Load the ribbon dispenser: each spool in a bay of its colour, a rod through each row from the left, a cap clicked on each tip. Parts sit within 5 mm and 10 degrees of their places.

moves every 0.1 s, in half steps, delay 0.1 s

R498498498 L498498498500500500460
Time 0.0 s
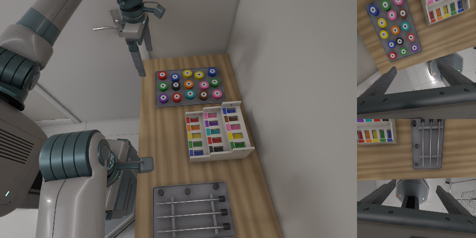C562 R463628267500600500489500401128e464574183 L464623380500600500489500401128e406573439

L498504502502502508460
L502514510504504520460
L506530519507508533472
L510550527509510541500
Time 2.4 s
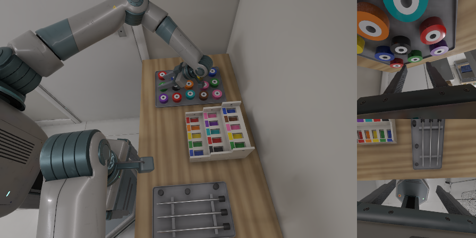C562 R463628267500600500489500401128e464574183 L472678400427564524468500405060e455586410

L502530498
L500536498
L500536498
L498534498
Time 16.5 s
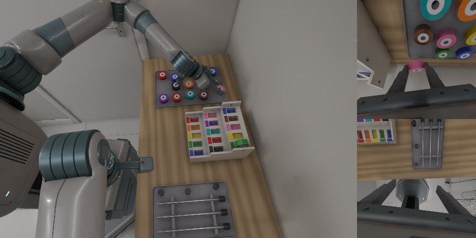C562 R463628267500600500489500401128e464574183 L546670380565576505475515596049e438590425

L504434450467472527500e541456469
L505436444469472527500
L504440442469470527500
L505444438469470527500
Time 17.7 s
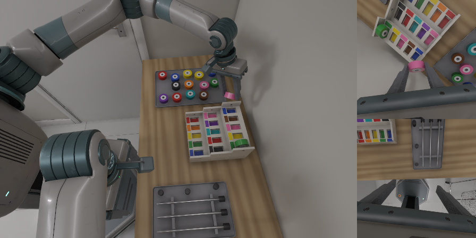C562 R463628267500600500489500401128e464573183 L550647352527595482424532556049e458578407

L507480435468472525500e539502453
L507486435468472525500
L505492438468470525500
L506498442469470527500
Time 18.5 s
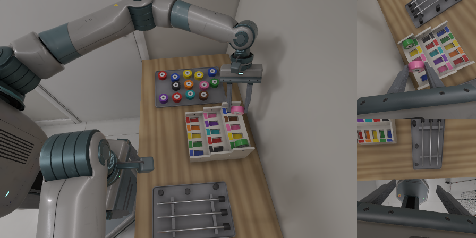C562 R463628267500600500489500401128e464573183 L553647334509589455404519518049e467584396

L502528463468470525500
L502536469469470527500
L499542478470474525500
L499550484475478519500e507548486
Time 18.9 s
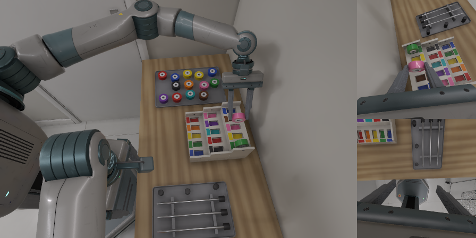C562 R463628267500600500489500401128e464573183 L553652329505581442400506500049e468591393

L498544488482484514500
L498528492
hold
hold
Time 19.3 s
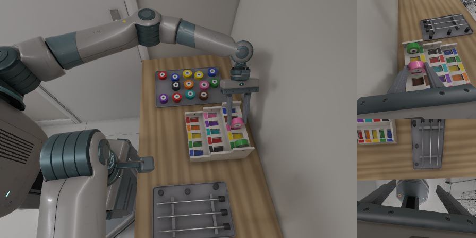C562 R463628267500600500489500401128e464573183 L554658327504577436400500493049e468596393

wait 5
L495496497
hold
hold
hold
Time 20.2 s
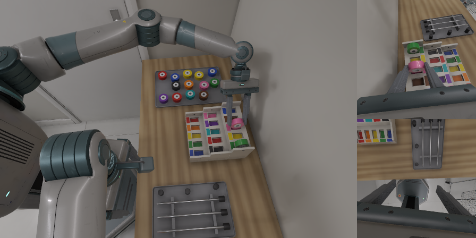C562 R463628267500600500489500401128e464573183 L553658327504577436400500493049e468596393

hold
L498500498
L502502500
L502506500
L502508500
L500512498
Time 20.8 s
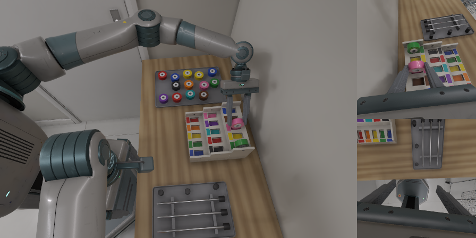C562 R463628267500600500489500401128e464573183 L554659327504577436400500493049e469596392

L498512498
L498512498
L498512498
L498510498
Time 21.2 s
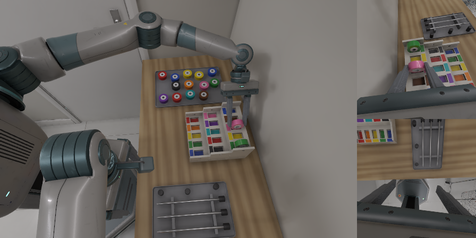C562 R463628267500600500489500401128e464573183 L554661327504577436400500493049e469598392

hold
hold
hold
L496498499500498500510
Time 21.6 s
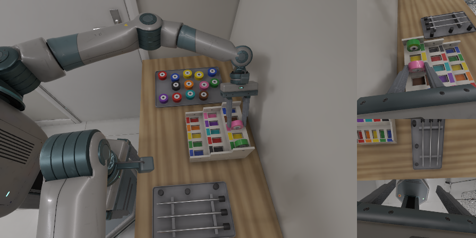C562 R463628267500600500489500401128e464573183 L554662327504577436400500493049e469598392

L496498499500498500506
hold
hold
L498492500
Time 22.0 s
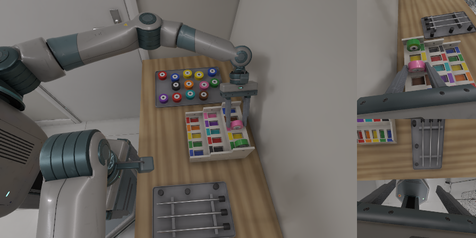C562 R463628267500600500489500401128e464573183 L554662327505577436400500492055e469598392

L494472511509498502500
L490450529517496505500
L481442547528492508500
L474448561539490512500
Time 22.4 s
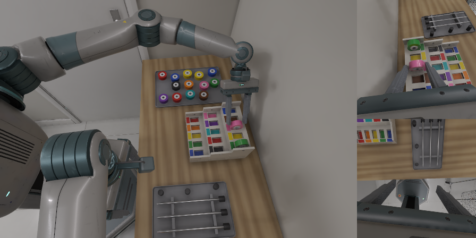C562 R463628267500600500489500401128e464573183 L553657331504581442400498490055e468593394

L471460576544488515500e500428498
L467470588548488517505e503430493
L461480600549488519500e501440494
L457488609549486519500e498454498
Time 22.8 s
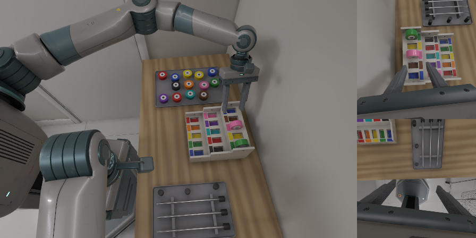C562 R463628267500600500489500401128e464573183 L549652344500593463402493483060e467582395

L453498618549486519500e494462501
L452504624548486517500e495468503
L451512629548488517500
L449516631549488519500
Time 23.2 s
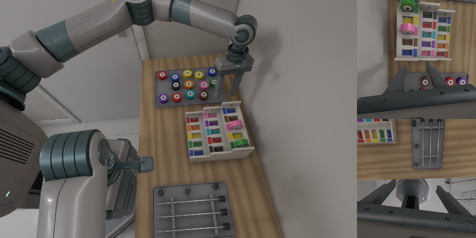C562 R463628267500600500489500401128e464573183 L542653364493599488404490473060e465576397

L448524631549488519500
L448528631551488518500
L449532629550488516500e505504495
L451536627550488516500e508510490
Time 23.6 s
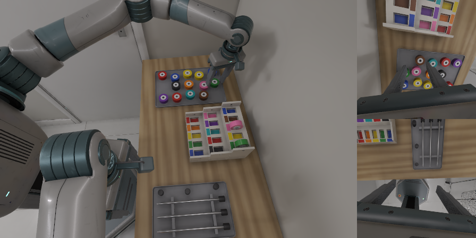C562 R463628267500600500489500401128e464573183 L534658385483598514407489464060e464576398

L451538620548486517500e515514483
L454542614548486517500
L458544605548486517500
L462546594548488517500
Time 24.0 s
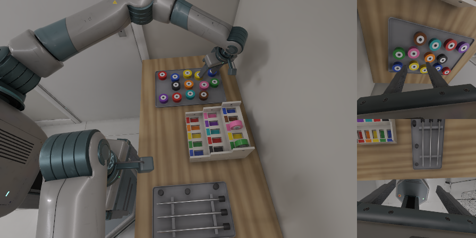C562 R463628267500600500489500401128e464573183 L527664404473589537411492454060e466578397

L466548581551488518500e533570452
Re500502500 L471548567548488517500e537582443
L476552552546488515500
L483550536540490514500
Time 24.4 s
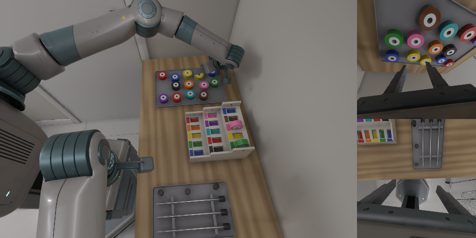C562 R463628267500600500489500401128e464573183 L523673416462574556415497447060e470589390

L488536521528494508500
L493518507
hold
L496498499502500500500
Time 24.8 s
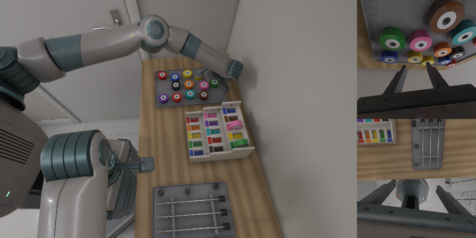C562 R463628267500600500489500401128e464573183 L522678419458565563417500444060e473596383

L496498499
hold
L498506498
L498518498500500502500
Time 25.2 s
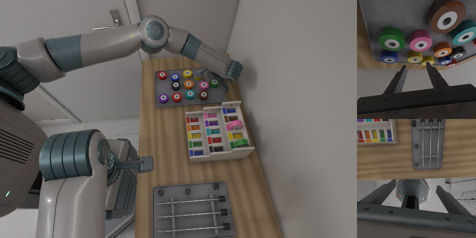C562 R463628267500600500489500401128e464573183 L522678419458565564417501444060e474597383

L498528498
L498534498
L498534498
L496532499
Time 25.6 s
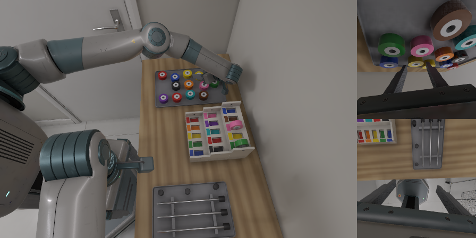C562 R463628267500600500489500401128e464573183 L522683419457564564417500444060e474602380

L496526499
hold
hold
hold
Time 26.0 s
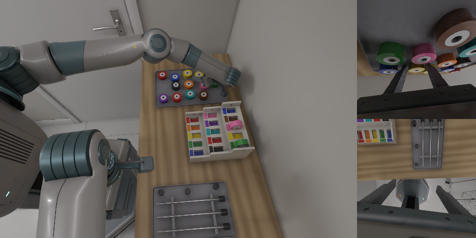C562 R463628267500600500489500401128e464573183 L522687419457564564417500444060e474605379

hold
L496500499500500500486
hold
hold
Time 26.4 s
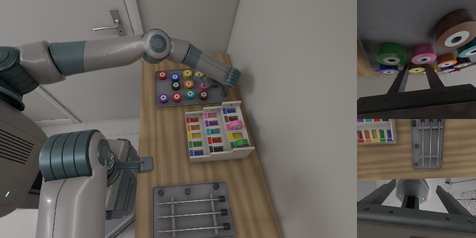C562 R463628267500600500489500401128e464573183 L522687419457564564417500444048e475605379

hold
L498480492496500499496
L501446485491502498500
L506410470482504493500
L509388455471506490500
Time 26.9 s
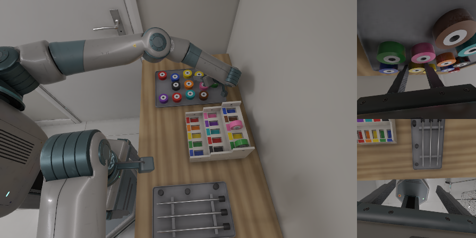C562 R463628267500600500489500401128e464573183 L523683418458566563417499445048e474599383

L514384438462508485500
L519386425456510485500
L525388411456512485500e473418538
L529392402456512487500e483428518
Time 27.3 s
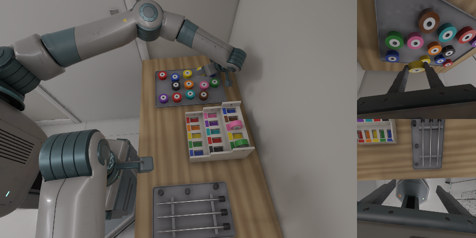C562 R462628267500600500489500401128e464573183 L525666408466580550414495450048e468583394

L531396393458512486500
L532402387458510486500
L535406382458510486500
L536412378458510486500
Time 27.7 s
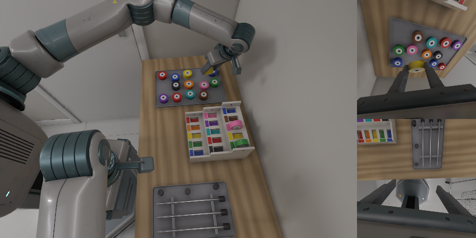C562 R463628267500600500489500401128e464573183 L531650392475592532410491457048e466573395

L537418374458512486500e509468476
L538424370460512484500
L541430365458512484500
L543438360456512485500
